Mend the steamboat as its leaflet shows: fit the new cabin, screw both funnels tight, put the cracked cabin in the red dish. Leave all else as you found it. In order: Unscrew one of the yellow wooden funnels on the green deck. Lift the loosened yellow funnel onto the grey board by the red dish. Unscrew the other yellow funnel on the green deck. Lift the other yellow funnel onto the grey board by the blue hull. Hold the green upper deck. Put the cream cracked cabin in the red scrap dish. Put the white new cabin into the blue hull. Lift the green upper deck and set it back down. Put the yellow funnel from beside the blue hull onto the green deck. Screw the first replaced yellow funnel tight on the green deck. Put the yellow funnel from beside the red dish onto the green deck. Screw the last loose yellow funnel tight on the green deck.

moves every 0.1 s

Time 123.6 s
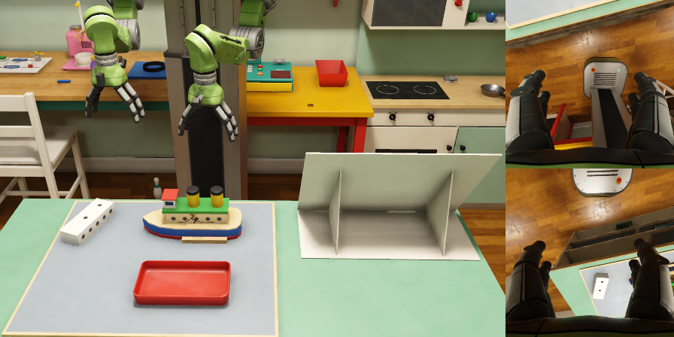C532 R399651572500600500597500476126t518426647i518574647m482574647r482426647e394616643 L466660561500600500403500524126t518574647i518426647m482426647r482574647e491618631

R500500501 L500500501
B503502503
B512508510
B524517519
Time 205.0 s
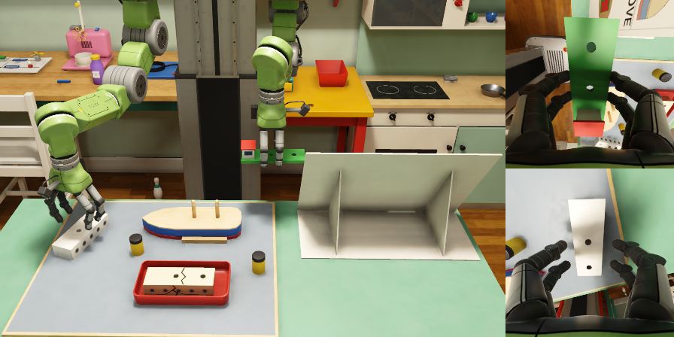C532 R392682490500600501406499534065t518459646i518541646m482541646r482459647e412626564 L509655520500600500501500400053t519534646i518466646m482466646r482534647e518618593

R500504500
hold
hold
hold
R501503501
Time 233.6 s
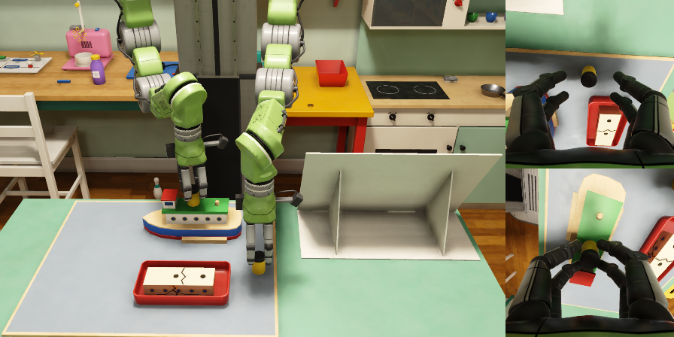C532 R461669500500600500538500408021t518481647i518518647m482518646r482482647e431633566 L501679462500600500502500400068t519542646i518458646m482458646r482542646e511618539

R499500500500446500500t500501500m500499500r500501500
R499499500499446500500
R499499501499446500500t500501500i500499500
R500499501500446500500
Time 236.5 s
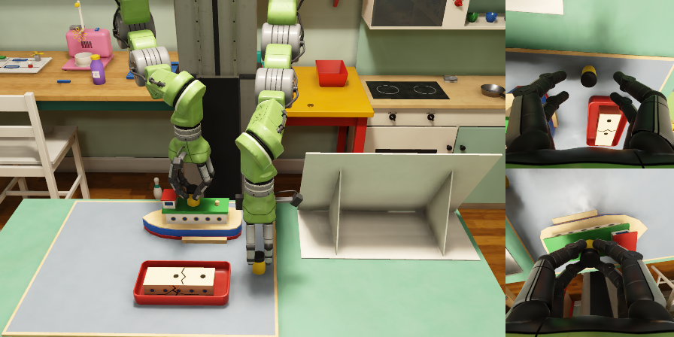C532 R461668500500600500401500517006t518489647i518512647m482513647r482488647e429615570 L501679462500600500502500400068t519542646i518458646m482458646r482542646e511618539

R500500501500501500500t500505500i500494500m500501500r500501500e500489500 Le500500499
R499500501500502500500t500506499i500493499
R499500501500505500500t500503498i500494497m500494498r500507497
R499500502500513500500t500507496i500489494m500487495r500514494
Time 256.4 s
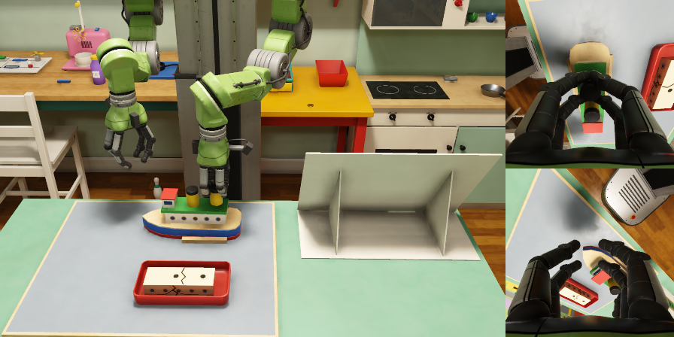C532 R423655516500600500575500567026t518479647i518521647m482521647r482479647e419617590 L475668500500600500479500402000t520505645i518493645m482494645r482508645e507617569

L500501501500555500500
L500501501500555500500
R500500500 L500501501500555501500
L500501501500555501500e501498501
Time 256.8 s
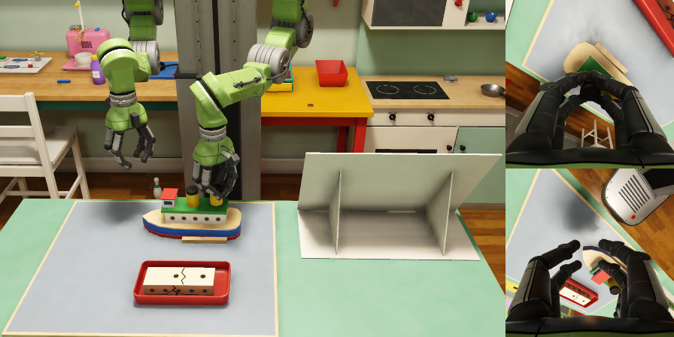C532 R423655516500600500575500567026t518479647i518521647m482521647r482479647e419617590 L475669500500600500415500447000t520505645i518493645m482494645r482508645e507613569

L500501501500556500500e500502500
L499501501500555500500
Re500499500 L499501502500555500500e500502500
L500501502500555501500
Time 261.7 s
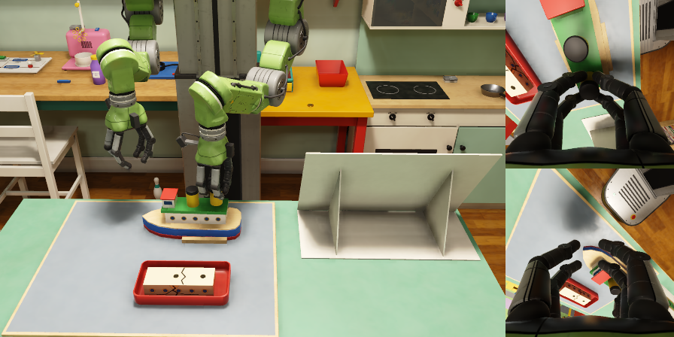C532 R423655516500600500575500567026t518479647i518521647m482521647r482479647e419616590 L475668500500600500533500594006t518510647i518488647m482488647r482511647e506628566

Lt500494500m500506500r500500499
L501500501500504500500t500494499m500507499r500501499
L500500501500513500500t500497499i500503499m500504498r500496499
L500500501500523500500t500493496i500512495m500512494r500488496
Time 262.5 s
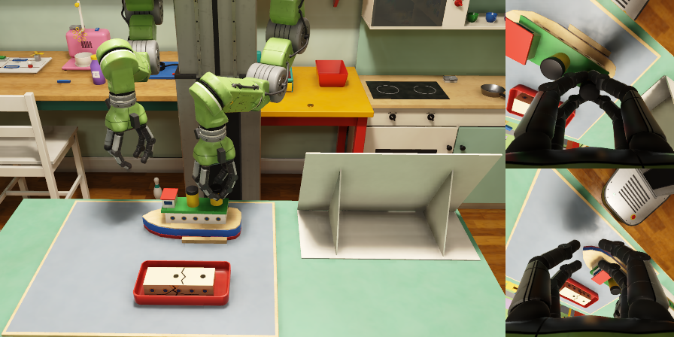C532 R423655516500600500575500567026t518479647i518521647m482521647r482479647e419616590 L475668500500600500591500541000t520504645i518491646m482494646r482506646e506626567

L500498502500552501500
L500498501500553500500
L500498501500553500500
L500498501499553500500
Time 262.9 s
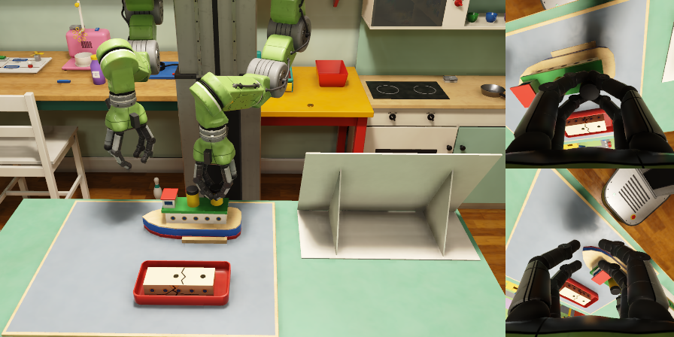C532 R423655516500600500575500567026t518479647i518521647m482521647r482479647e419616590 L475669500500600500594500465000t520504645i518491646m482494646r482506646e507623568

L500498501499553500500
L500498501500553500500
L500499501500553500500
L500499501500553500500
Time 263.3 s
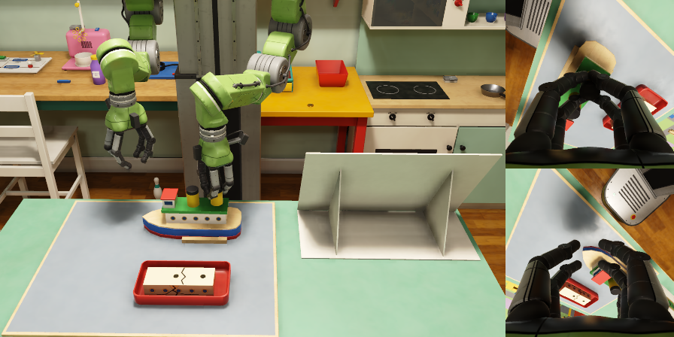C532 R423655516500600500575500567026t518479647i518521647m482521647r482479647e419616590 L475669500500600500543500409000t520504645i518491646m482494646r482506646e507620569

L500499501500553500500
L500499501500553500500
L500498501499553500500
L500499501499553500500
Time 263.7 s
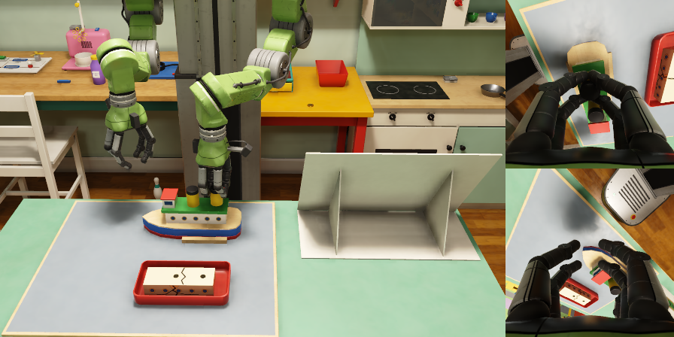C532 R423655516500600500575500567026t518479647i518521647m482521647r482479647e419616590 L475669500500600500467500406000t520504645i518491646m482494646r482506646e507617569

L500499501500553500500
L500498501500553500500
L500499501500553500500
L500499501500553500500e500499500
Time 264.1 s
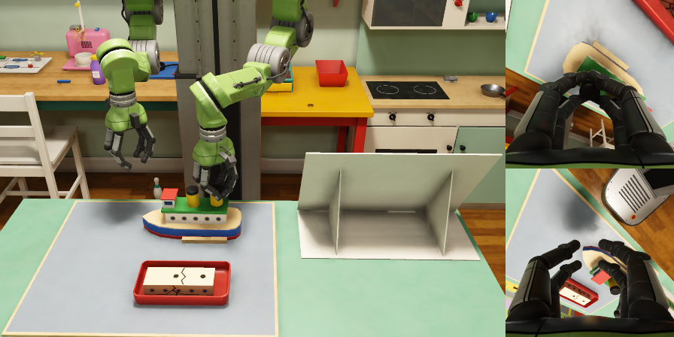C532 R423655516500600500575500567026t518479647i518521647m482521647r482479647e419616590 L475669500500600500410500456000t520504645i518491646m482494646r482506646e507613570

L500499501500553500500
L500499501500553500500e500501500
L500499501500553500500
L500499501500553501500
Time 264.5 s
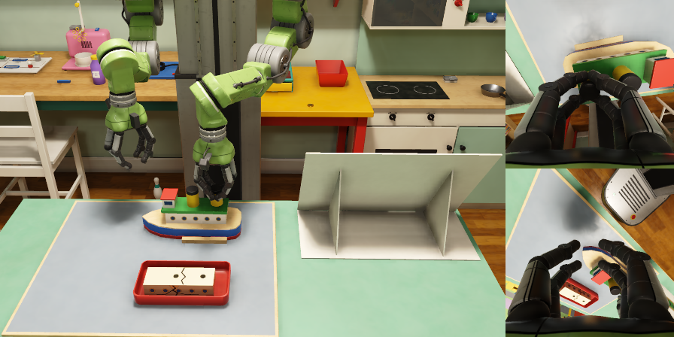C532 R423655516500600500575500567026t518479647i518521647m482521647r482479647e419617590 L475669500500600500405500531000t520504645i518491646m482494646r482506646e508613570

L500499501500553501500
L500499501500549500500
L500498501500532500500
hold
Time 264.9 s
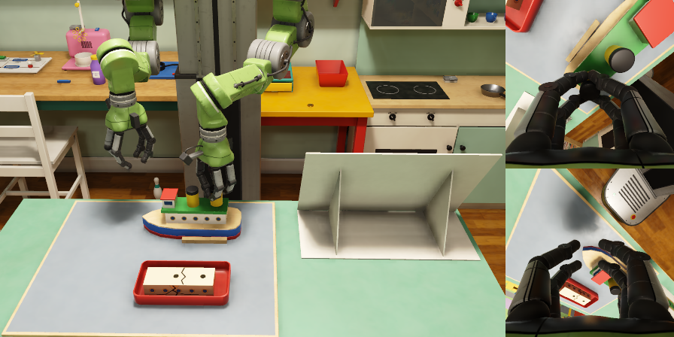C532 R423655516500600500575500567026t518479647i518521647m482521647r482479647e419617590 L475669500500600500437500578000t520504645i518491646m482494646r482506646e508610570

Lt498490495i500517492m500516492r500483492
Lt498492496i500514493m500513493r500486493
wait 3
L499497501
hold
hold
L500498501
hold
Lt499494496i500513494m500512494r500488494
L500498501499498500500t499501499i500505498m500503498r500497498
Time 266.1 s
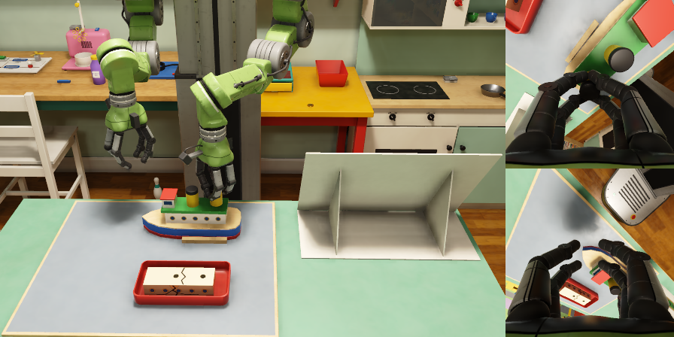C532 R423655516500600500575500567026t518479647i518521647m482521647r482479647e419617590 L475669500500600500437500577000t520504645i518491646m482494646r482506646e508610570

L500498501499494500500t499510501i500496500m500493500r500507500
L500498501500490500500t499512501i500492501m500490501r500510501
L500498501500482500500t498511501i500492501m500489501r500511501
L500499501500473500500t498507501i500493501m500492501r500508501
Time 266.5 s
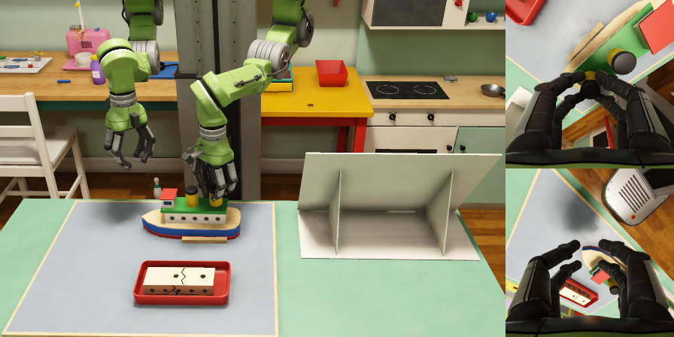C532 R423655516500600500575500567026t518479647i518521647m482521647r482479647e419617590 L475668500500600499425500566016t519516646i518485647m482485647r482515646e508611570

L500500501500463500500t499502500i500498500m500497500r500503500
L500500501500453500500t500499500r500499500
L501500501500447500500m500501500
L501499502500445500500
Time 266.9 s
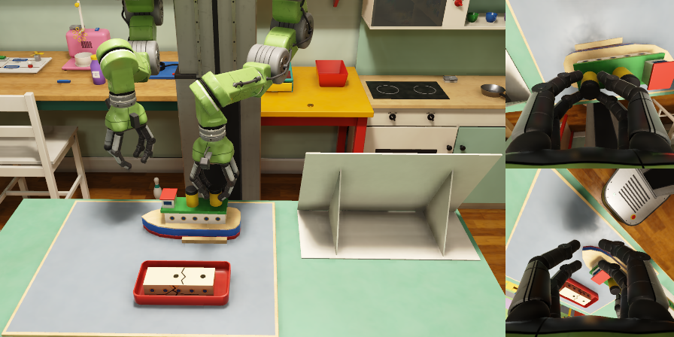C532 R423655516500600500575500567026t518479647i518521647m482521647r482479647e419617590 L475668500500600499400500508019t518517647i518482647m482482647r482517647e507614570

L500499502500445500500
L500499501500445500500
L500499501500444501500
L501499501500444501500
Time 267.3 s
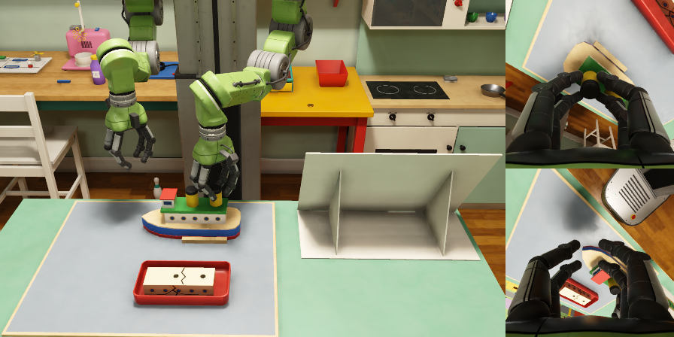C532 R423655516500600500575500567026t518479647i518521647m482521647r482479647e419617590 L475668500500600499425499433019t518517647i518482647m482483647r482517647e507618569

L500500501500445500500
L500500501500445500500
L500499501500445500500
L501499501501445500500
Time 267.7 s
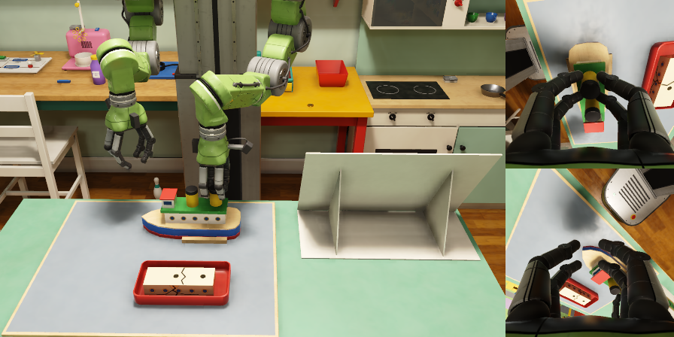C532 R423655516500600500575500567026t518479647i518521647m482521647r482479647e419617590 L475668500500600499497499400019t518517647i518482647m482483647r482517647e507622569

L500499501501445500500
L500499501500445500500
L500499501500445500500
L500499501500444500500
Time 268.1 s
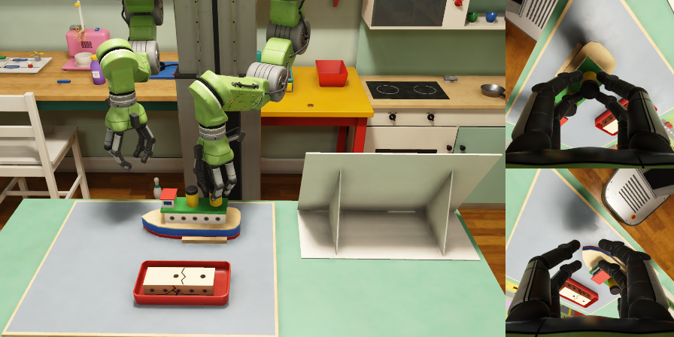C532 R423655516500600500575500567026t518479647i518521647m482521647r482479647e419617590 L475668500500600500570500429019t518517647i518482647m482483647r482517647e506626567

L500499501500444500500
L500499501500445500500e499504499
L501499501500445501500
L501499501500445501500e500501499
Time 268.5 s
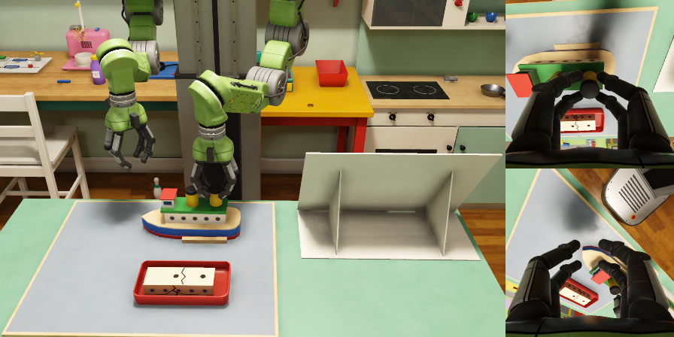C532 R423655516500600500575500567026t518479647i518521647m482521647r482479647e419617590 L475668500500600500600500502019t518517647i518482647m482483647r482517647e506629567

L500499501500445500500e500499499
L500499501500445500500e500498499
L500500501500445500500e500499499
L500499501500445500500e500499499
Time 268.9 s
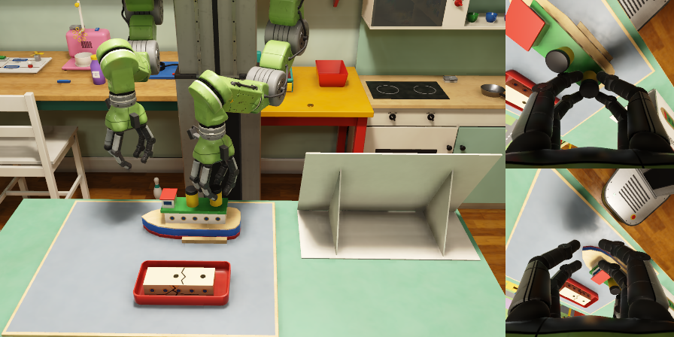C532 R423655516500600500575500567026t518479647i518521647m482521647r482479647e419616590 L475668500500600500568500574019t518517647i518482647m482483647r482517647e506628567

L500499501500457500500e501498500
L501499501500478501500
hold
hold
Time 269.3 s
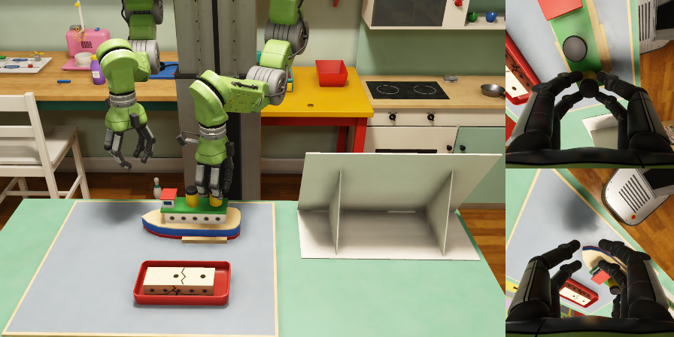C532 R423655516500600500575500567026t518479647i518521647m482521647r482479647e419616590 L475667500500600500534500594019t518517647i518482647m482483647r482517647e506628567

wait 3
L500500501
hold
hold
L501500501
hold
Lt500497500i500503500m500503500r500497500
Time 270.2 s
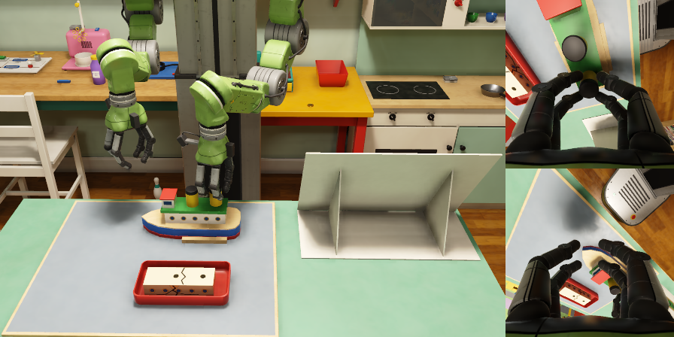C532 R423655516500600500575500567026t518479647i518521647m482521647r482479647e419616590 L475668500500600500534500594019t518517647i518482647m482483647r482517647e506628567

Lt500495500i500505500m500505500r500495500
Lt500495500i500505500m500505500r500495500
Lt500495500i500506500m500506500r500495500
L500499501500501500500t500495500i500501500m500506500r500495500
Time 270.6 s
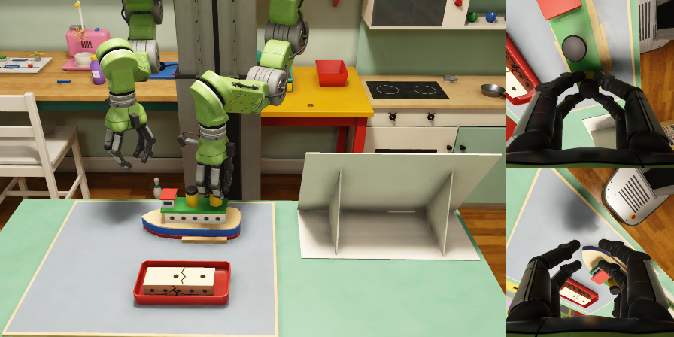C532 R423655516500600500575500567026t518479647i518521647m482521647r482479647e419616590 L475668500500600500534500594010t518512647i518486647m482487647r482512647e506628567

Lt500500499m500506500r500495500
L500500501500501500500t500501499m500507499r500494499
L500500501499502500500t500498499i500504499m500504498r500497499
L500499501499504500500t500491498i500512496m500511495r500491496
